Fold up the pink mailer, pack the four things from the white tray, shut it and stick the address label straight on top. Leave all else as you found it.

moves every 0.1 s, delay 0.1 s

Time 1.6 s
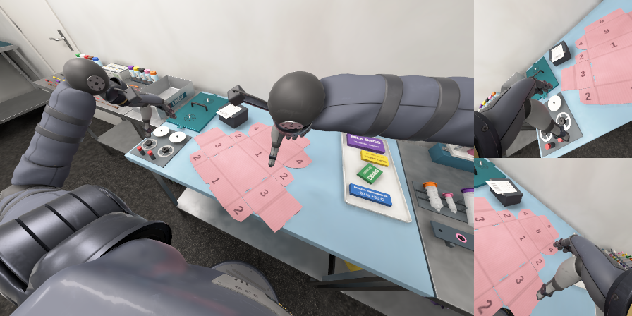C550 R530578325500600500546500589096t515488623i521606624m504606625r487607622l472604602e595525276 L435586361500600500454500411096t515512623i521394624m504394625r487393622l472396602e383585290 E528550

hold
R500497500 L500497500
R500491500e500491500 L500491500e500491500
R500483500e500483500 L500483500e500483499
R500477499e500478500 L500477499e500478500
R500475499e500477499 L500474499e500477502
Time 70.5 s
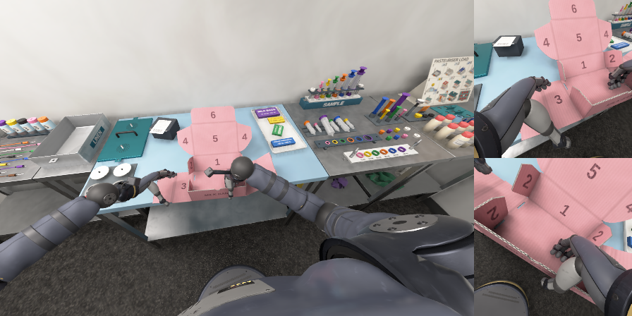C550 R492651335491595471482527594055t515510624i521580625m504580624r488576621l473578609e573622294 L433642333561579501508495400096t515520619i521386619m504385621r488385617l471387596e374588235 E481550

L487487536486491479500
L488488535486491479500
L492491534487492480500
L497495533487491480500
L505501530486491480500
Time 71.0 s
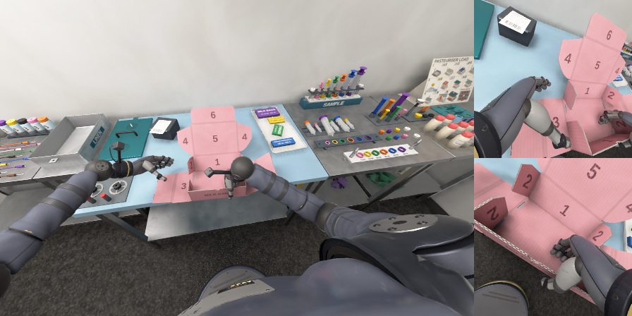C550 R492651335491595471482527594055t515510624i521580625m504580624r488576621l473578609e573622294 L429635352587549496515465407096t515520619i521386619m504385621r488385617l471387596e382591250 E481550

L512506527486491480500
L518508523489492483500
L523508519491494487500
L529507512495497493500
L533505508e509503507
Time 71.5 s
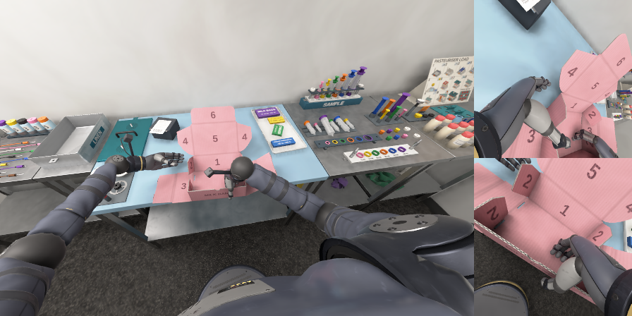C550 R492651335491595471482527594055t515510624i521580625m504580624r488576621l473578609e573622294 L438636364598519501512442419096t515520619i521386619m504385621r488385617l471387596e395596265 E481550

L534504505
L532502503501500501500
L521502492507500501500
L510501481515500501500
L504502476520500502500
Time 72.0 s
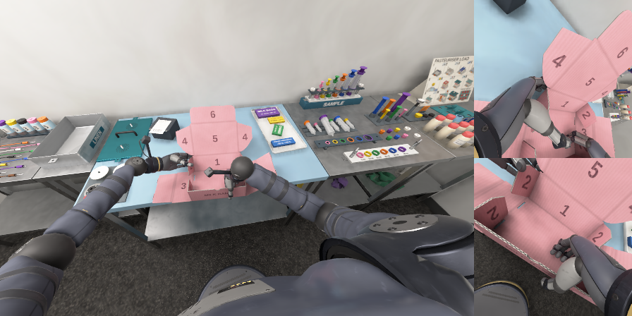C550 R492651334491595471481527594055t515510624i521580625m505580624r488576621l473578609e572622294 L453637363598520502512448415096t515520619i521386619m504385621r488385617l471387596e398599265 E481550

L503505476521500502500
L502506480516500502500
L502506483510500501500
L501505487507500500500
L501507490506500500500
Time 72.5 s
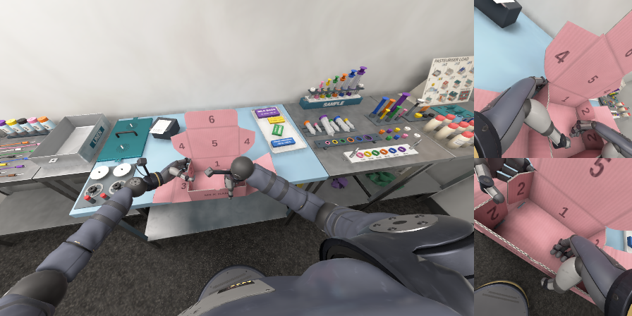C550 R492651335491595471482527594055t515510624i521580625m504580624r488576621l473578609e573622294 L454640353597522509514475404096t515520619i521385619m504385621r488385617l471387596e396609249 E481550

L501506494506500500500
L501506497506500500500
L501507498506500501500
R501505497 L501507498505500501500
R501496496 L501506498503500500500t496500500i499502501
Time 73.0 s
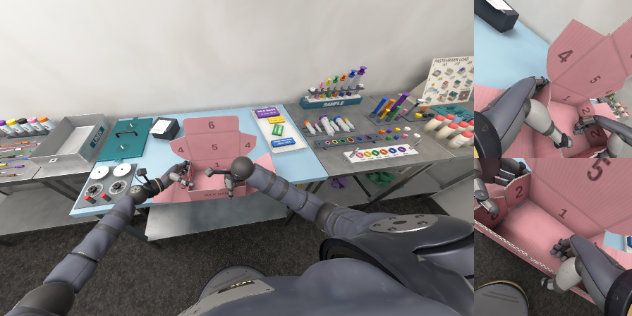C550 R492651335491595471482527594055t515510624i521580625m504580624r488576621l473578609e573622294 L454642350597521511514487402096t520521618i521385619m504385621r488384617l471387596e399615244 E481550

R502483496499500500500 Lt492500500
R504464496504499502500t500499500i500503500m500502500r500508500l500507500e505493508 Lt490500499i499502500
R507450496508498504500t500499500e509490511 L501504498t488499499
R507455496508498503500 Lt487498499i500501500
R504477498l500502500 Lt486499499
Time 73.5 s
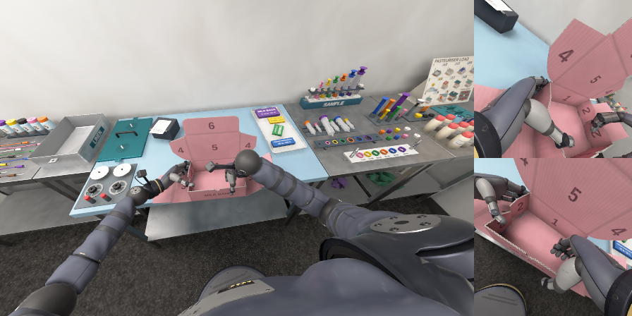C550 R494635333488597477479520596058t515510624i521583625m504583625r487583621l473584609e574619297 L454642350597521512514487402096t522521618i521387619m504385621r488384617l471387596e400615243 E481550

Lt489499500i500499499m500501500r500505503l500504503
R499501501500500500500 Lt493495502i500501500m500502500l500505504
Lt494491504i500503501m500503501r500499500l501500500
R500501500 Lt494488504i500504502m500503501r500500499
Lm500503501r500503501l500502501
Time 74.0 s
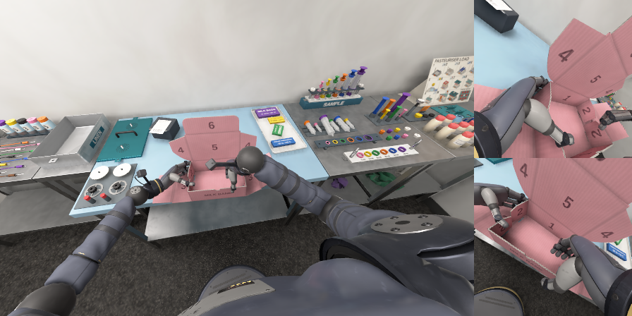C550 R495632332488597479479518596059t515510624i521583625m504583625r487584621l473586609e575618298 L454642350597521511514487402096t523518619i521388619m504387621r488386618l472390598e400615243 E481550

Lt492492502r500503501
Lt492496501r500501500l500504503
L500501501500500500500m500501501r500501500
Lm500501501
Lr500500501l500501501
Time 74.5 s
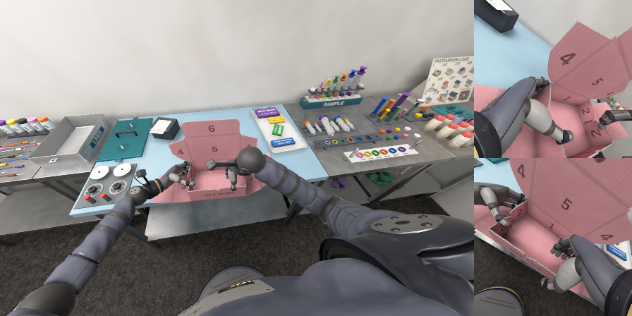C550 R495632332488597479479518596059t515510624i521583625m504583625r487584621l473586609e575618298 L454642350597521511514486402096t522513621i521390621m504389622r488387618l472393601e400615243 E481550

Li500501501m500499499r500499500l500495496
Lt493498501m500502501r500501500l500501501
R501495500501500500500 L501502500t493501500i500499500m500501500r500502501
R503480499504499502500 L502504499502500500500t493502500m500501501r500501500l500504503
R505471499505499503500 L502505497503500501500t493502500
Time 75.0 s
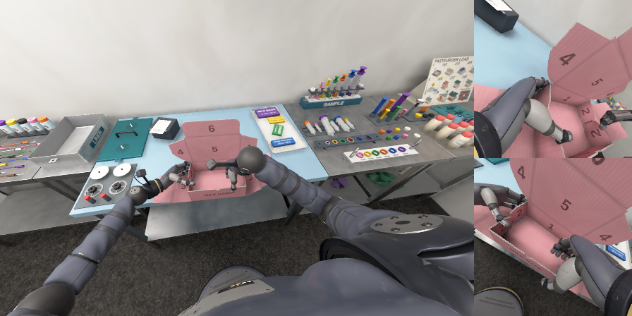C550 R495630332488597481478517596059t515510624i521583625m504583625r487584621l473586609e575618298 L454642350597521511514487402096t522514621i521389621m504389622r488387618l472394601e400615243 E481550

R504480499503499502500 L502505497t493502500i500499500
Ll500501501
L502505499501500500500r500499500
Lt491499500
hold
Lt491499500r500501500
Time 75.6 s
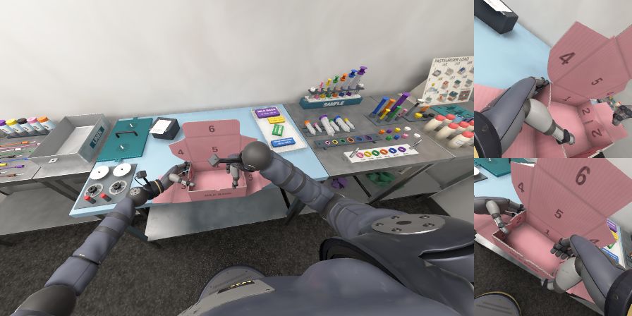C550 R496623332486598484477512597059t515510624i521583625m504583625r487584621l473586609e576617300 L454642349597521512515488402096t524518620i521388620m504389623r488386618l472396603e400616242 E481550

R500499500
hold
Lr500499500
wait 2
Re498503497 Lr500501500
R500500500e489511488
Re479519480
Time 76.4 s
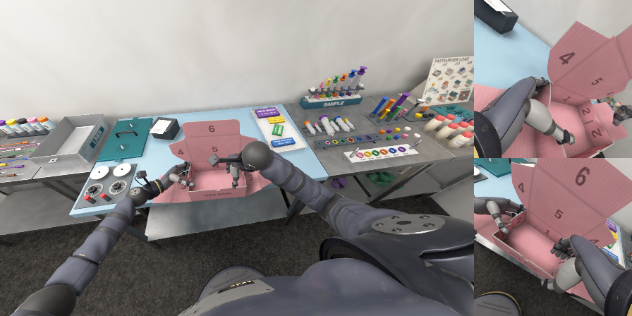C550 R496623332486598484477512597059t515510624i521583625m504583625r487584621l473586609e575617300 L454642349597521512515488402096t524518620i521388620m504389623r487386618l472396603e400616242 E481550

Re474521476
Re472519475 Lr500499500
Re470517474
Re472514476
Lr500501500
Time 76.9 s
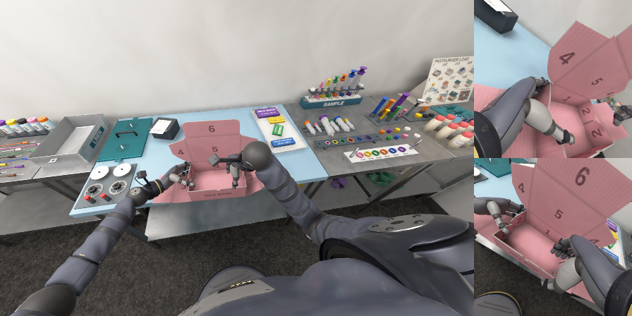C550 R496623332485598484477512596059t515510624i521583625m504583625r487584621l473586609e562627287 L454642349597521512515488402096t524518620i521388620m504389623r487386617l472396603e400616242 E481550

hold
hold
R520495509507493501500t500507500i500494500m500494500r500494500l500494500 Lr500499500
R539489516514486502500t500513500i500488500m500488500r500488500l500488500
R548487519517483502500e557493486
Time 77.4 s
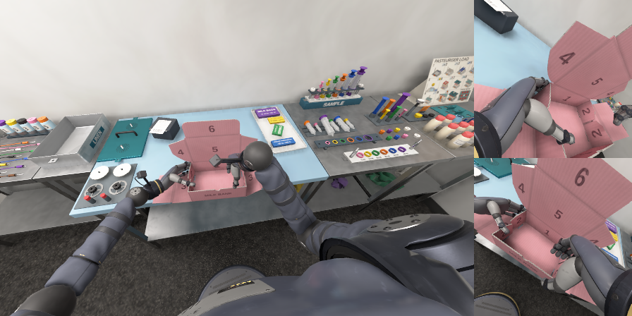C550 R499622333486598487473509596056t515511624i521582625m504582625r487583621l473584609e562628284 L454642349597521512515488402096t524518620i521388620m504389623r487386617l472396603e401616242 E481550

R548488518517482502500t501508500i500496500m500499500r500495500l499496500 Lr500501500
R547491517517482502500t501500500i500498500m500498500r500498500l499498500
R546495515517482504500t500503500i500497500r500498500e555484463
R545505509517484508500t501516496i500490498m500493499l500499500e545486444 Lr500499500
R543515504517486512500t500502500i500498500m500499500r500499500e533487433
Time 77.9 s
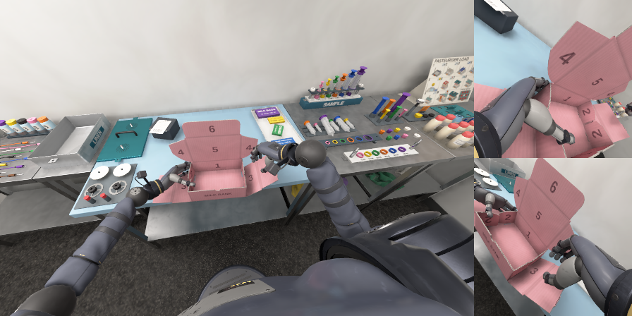C550 R524617343481597513444478580035t515522624i521572625m504573625r487572621l472574609e592622272 L454642349597521512515488402096t524518620i521388621m504389623r488386617l472396603e400616242 E481550

R539522500516488514500t500497501i500502501e523487437 Lt491502498i500498499m500496498r500499499l500496497
R536526498515489514500t499491502i500505501m500501501e513489449 Lt491500499i501500500m500501500r500501500l500499500
R534528498515490513500e499496463 Lt491501499i500499499m500499499r500500499l500498499
R533528499515490513500e485507477 Lt491499501i500502501m500503502r500499500l500501501
R527529499514490512500 L500504499t491502499i500499499m500497498l500498499
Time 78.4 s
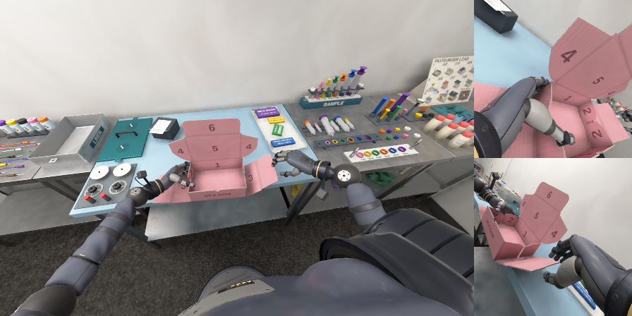C550 R544627344454583532437444554033t515523624i521571625m504571625r488571621l472574609e603616243 L454642349597521512515488402096t525518619i521387620m504388622r487386617l472394601e400616242 E481550

R512531500511492509500 Lt491499501i500501501m500502501r500499500l500497498
R496532501507495506500 Lr500501500l500502501
R482530502503497502500 Ll500501500
R474519502500497500500 Ll500503502
R473499501500495499500 Lr500499500
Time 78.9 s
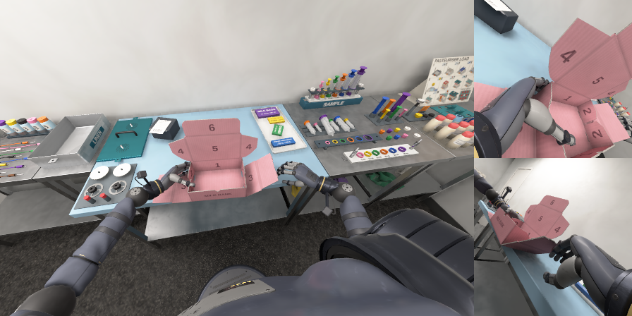C550 R548643344439569539442427536033t515522624i521571625m504571626r488571621l472574609e590624242 L454642349597521512515488402096t525520620i521386620m504389623r487385617l472395602e400616242 E481550

R474483499500493500500
R474477499500492500500
R473477499500492500500
R472480498500492500500
R470483498500492500500
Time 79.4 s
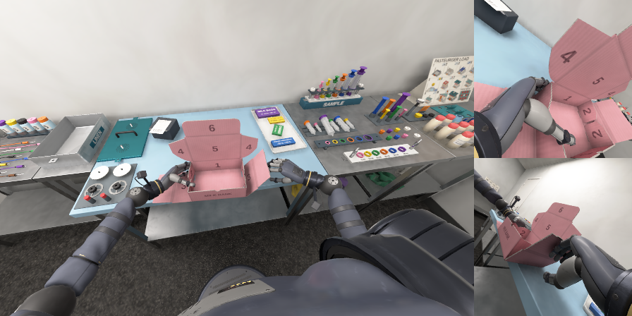C550 R533637344435569531437428529033t515522624i521571625m504571626r488571621l472574609e590625248 L454642349597521512515488402096t525520620i521387620m504389623r487384617l472396602e400616242 E481550

R468487499500493500500
R467491500500492500500
R467497501499490499500
R470504504499488498500
R478513509499488498500
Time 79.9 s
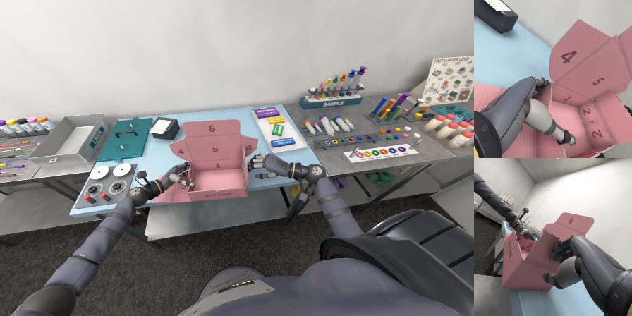C550 R516631343431570520433428519033t515522624i521570625m504571626r488571621l472574609e589626258 L454642349597521512515488402096t525519620i521387620m504389623r487384617l472396602e400616242 E481550

R487516510500490498500
R494511506i500502501
R498504503500499499500
Lr500501500
hold
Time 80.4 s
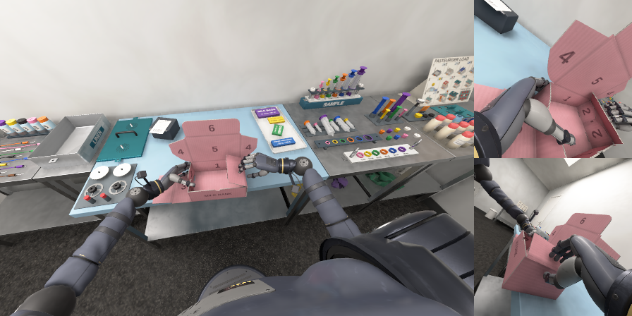C550 R510635346431571510429430510033t515522624i521571626m504571626r488571621l472574609e586626269 L454642349597521512515488402096t525519620i521387620m504389623r487384617l472396602e400616242 E481550

hold
L499500501500500500500r500499500
hold
Ri500499500 L500501500
Ri500499500 Lr500501500
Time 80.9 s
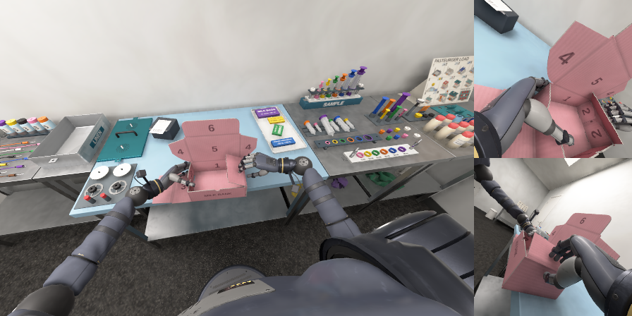C550 R510635346431571510429430510034t515522624i521572626m504571626r488571621l472574609e586626269 L454642349597522512515487402096t522519620i521387620m504389623r487384617l472396602e399615243 E481550

hold
hold
Ri500499499 L500500500500500500500r500499500
hold
Ri500498499
hold
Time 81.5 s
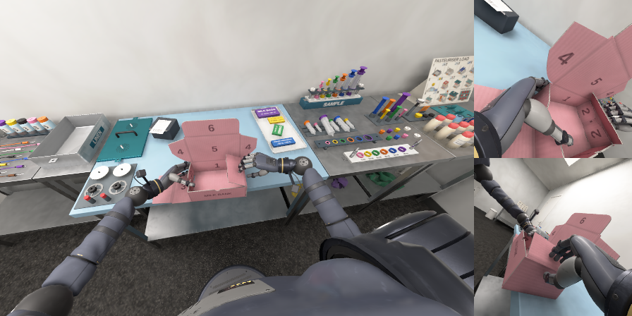C550 R510635346431571510429430510034t515522624i521572625m504571626r488571621l472574609e586626269 L454642349597522512515487402096t520519620i521387620m504389623r487385617l472396602e399615242 E481550

L500500500500500500500r500501500
Ri500497500
hold
hold
R497507502501493494500t500504500i500496500m500496500r500497500l500497500
R493513504504486487500t500505500i500495500m500495500r500495500l500495500 Lt496500499m500499499r500499500l500498499
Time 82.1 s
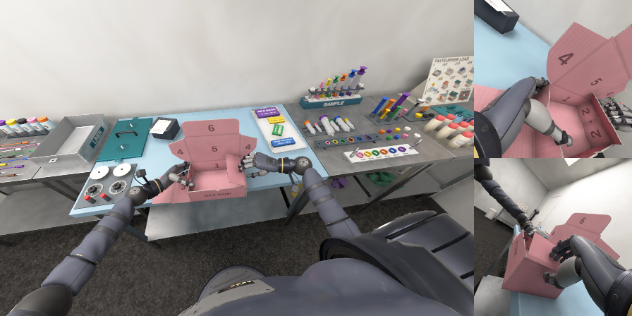C550 R510635346431571510429430510034t515522624i521572625m504571626r488571621l472574609e586626269 L454642349597522512515487402096t519519620i521387620m504389623r487385617l472396602e399615242 E481550

R492517506509486481500t500505500i500495500m500494500l500495500 L501503501t496502498i500498499m500496498r500498499l500494496
R492521506514490476500t500505500i500495500m499500500r500495500l500495500 L501505501500500499500t496504498i500497498m500494497l501495496
R492525506519497472500t500501500i500499500m500499500r500496500l500495500 L501504501498500499500t495504498m500495497r500498499l500492494
R493526507522503471500t500507498i500495499m500498499 L500502501497500500500t493503498i500498498
R494523507523507474500t501508498i500494498r500499500 L500500502497500500500
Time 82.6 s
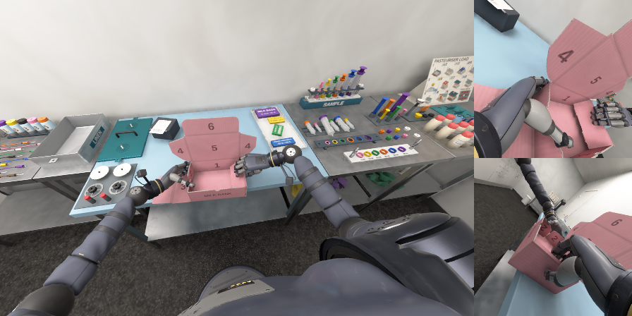C550 R507644349458589516410460484027t515527625i521569626m504569626r487565622l472567609e588621282 L454642350597521512515485402096t520522618i521384619m504384620r487383616l473390598e399615243 E481550

R495518507523509478500t501510497i500493498m500497499r500499500l500498500 L500500501498500500500t494501498
R496512505518508483500m500497499r500499500e491508491 L500500501499500500500t494500499
R498506504513507487500t500508498i500495499 Lt494500499i500501501
R500503503507504493500t500508498r500498500 Lt496499500
R501502503t500508498i499496499m500499500 Lt497499500
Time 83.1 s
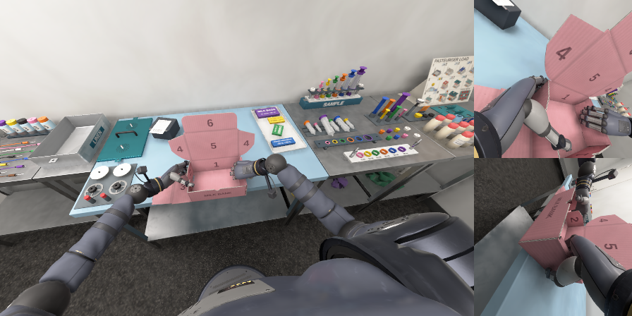C550 R506651353497587550400502491016t515533623i521563624m504564624r487563622l472563609e586623280 L454642350597522511515481403096t516524616i521383617m504383619r487383616l472386595e398613244 E481550

R502501503t501509498i499495499m500498500r500498499 Li500502501
R503501502500499502500t501509498r500498499 Lt497499500
R504501502499498504500t501510497i500493498m500497499r500497499l500499500
R504500501499497505500t501511497i500492498m500496499r500498499l500498500 Lt496499501i500502501
R504499501500497505500t502511497i500491498r501497499 Lt496499501i500502501
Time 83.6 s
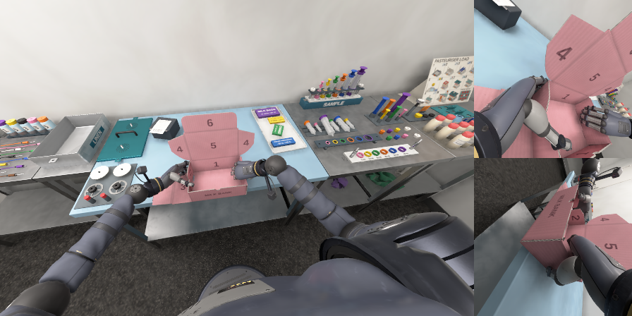C550 R507652354496586552400501491011t515536622i521562624m504563624r487562621l472563609e588622279 L454642350597522511515481403096t517523616i521383618m504383619r487383616l472386595e398613244 E481550

R504498501500498505500t502511497i500492498m500496499 Lt497499501i500502501
R502498501500498504500t501511496i500491497m500496499r500497499l500498500 L500501499
R502498500500497504500t501512496i499490497m500495499 Lt496499500i500502500
R502499500499497504500t501514495i499490497
R502499500499498504500t502516494i499490497m500495498r501497499l501497499 Lt495499500
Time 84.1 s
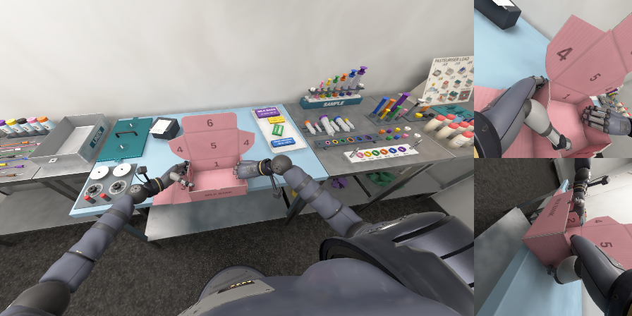C550 R509651354487585551401493485005t515539622i521559624m504560624r487561621l472561609e592621279 L454642350597522511515481403096t517523617i521384618m504383619r487383616l472386595e398613244 E481550

R501499501500499503500t502518493i500489496m500494498r501497499 Lt495499500
Rt502519492i500488495 Li500499500
Rt502520491i500487495m501494497
Rt503521491m501493497r500497499l500498500 Li500499500
R500500500t503522490i499486495
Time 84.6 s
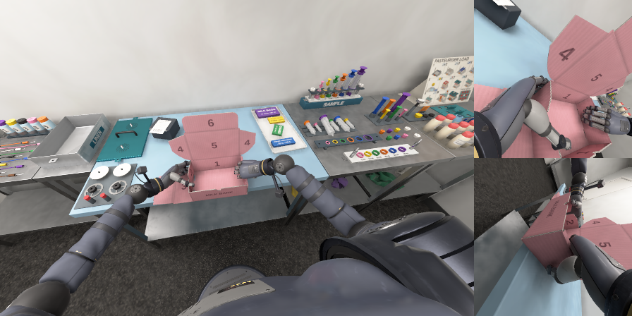C550 R509651354483585550402490484004t515539623i522558624m504559624r488560621l473561609e593620279 L455642350597522511515481403096t516522617i521384618m504383619r487383616l472386595e398613244 E481550

R499504500500499503500t502519492i498488495
R499509500500498504500t501515494i499490496m500495497
R500511500t501513495i499492497m500496498r500498500l500497499 Lt496500500
R501515500t501512496i500494498r500499500 Lt497500500
R501518500t501511497i499495499m500497499 Lt498500500
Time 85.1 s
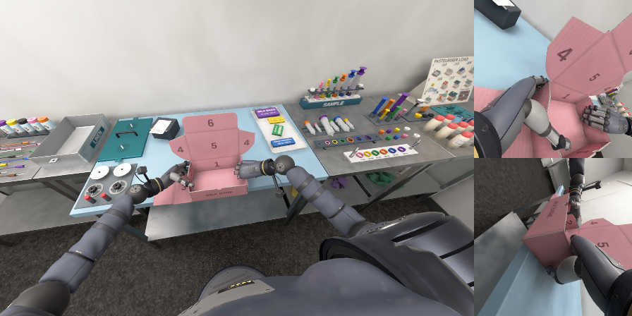C549 R508652355480585549402487483004t515538623i521557624m504558624r488560621l472561609e593620279 L454642350597522511515481403096t515522617i521384618m504383619r487383616l472386595e398613245 E481550

R501520500t502512496m500498499l501498500
R502522501i500496499m500499500
R502523501t503512496l501499500 Lt499500500
Ri500497499
Rt503511497 Lt499500500
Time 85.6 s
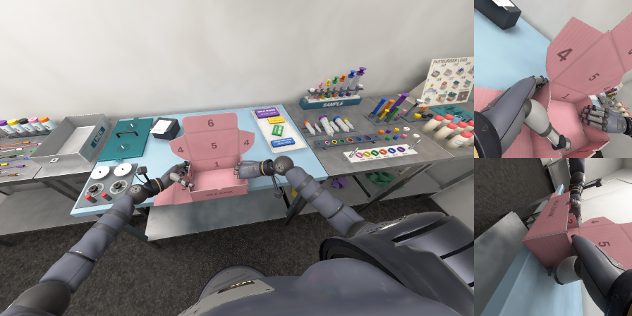C549 R508653355480585549402487484005t513537623i521556624m504558624r488559621l472560610e592620280 L454642351597522511515481403096t516523617i521384618m504383619r487383616l472386595e398613245 E481550

Lt499500500
Lt499500500
R503522501i500498499 Lt500500501
Lt500500501
Lt499500500
R502524501
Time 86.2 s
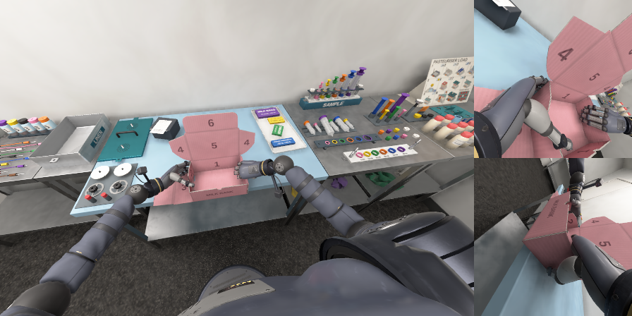C549 R508653355480585548402487484005t513536623i521556624m504558624r488559621l472560610e592620280 L454642350597522511515482403096t518524617i521384618m504383619r487383616l472386595e398613245 E481550

R502526501 Lt498499500
Rt503511497 Lt497499500
Lt497499500
Lt497499500
Lt497499500
Rt504511497
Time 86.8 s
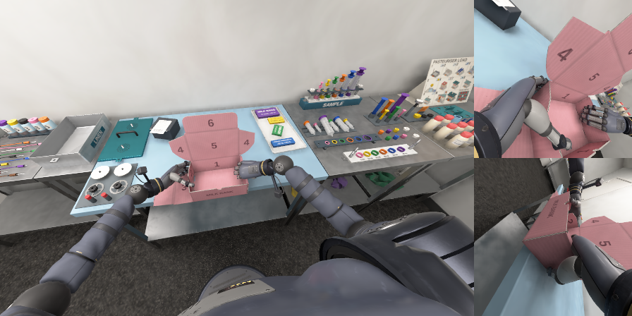C549 R508653355480585548402486484006t512536623i521556624m504558624r488559621l472560610e592620281 L454642351597521511515481403096t516522617i521384618m504383619r487383616l472386595e398614245 E481550

hold
R503524501t503508498i500498499
R503519502502496501500t501503499i500499500l500499500 Lt499500500
R502512504502495501500t500499500i500501500m500501500r500501500l500501500
R502506505503494501500t500498500i500502500m500503500r500503500l500503500 L501502504499500500500
R503501506503494501500t500498500i500503500l500504500 L501500504t499501500
R502499504 L500499503498500499500
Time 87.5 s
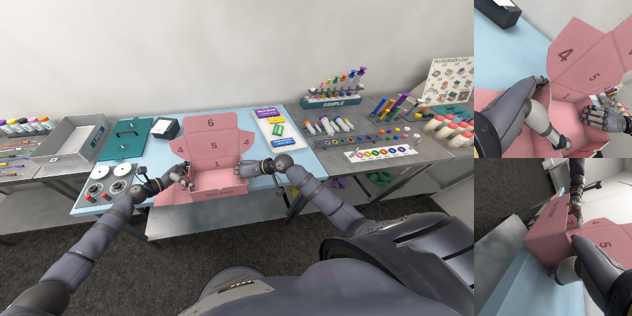C549 R508652355479586547403487480010t512533624i521557624m504559624r488560621l472561610e593619281 L455642350597521511515481403096t517522617i521384618m504383619r487383616l472386595e398613245 E481550

R500498502l500501500 L500499501497500499500
R499498500502498501500 L500499500
Rt500501499
Rt500502499 L500500500
hold
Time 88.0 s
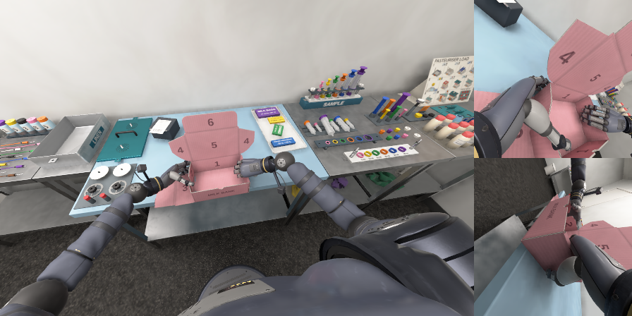C550 R508651356476585548404487476013t512532624i521560624m504561624r488562621l472564610e593618282 L454641350597521510515478404096t516523617i521384618m504383619r487383616l472386595e397612245 E481550

hold
hold
hold
R501500503500499499500t503498501i500499501m500498501r500498501l500495500
R503500505500499497500i500498501m500497501r500497501l500494500
R502501504501501494500t502498501i500497501m500497501r500496501l500494500
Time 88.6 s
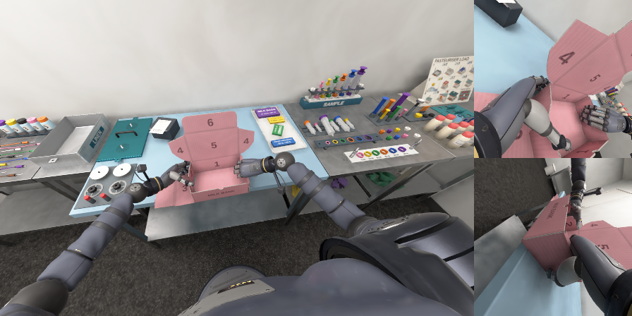C550 R508651356476585548404487475013t513532623i521560625m504560625r488562621l472563610e593618282 L454641350597521510515478404096t516523617i521384618m504383619r487383616l472386595e397612245 E481550

R500503501501503493500i500495500m500495500r500495500l500494500
R498502500502505492500i500494500m500495500r500494500l501494500
R498502499502506491500i500494500m500495500r500494500
R498501500502505492500t500501500r500495500
R499501500501504493500t501509498i500496498m500499499r500495500l500497499
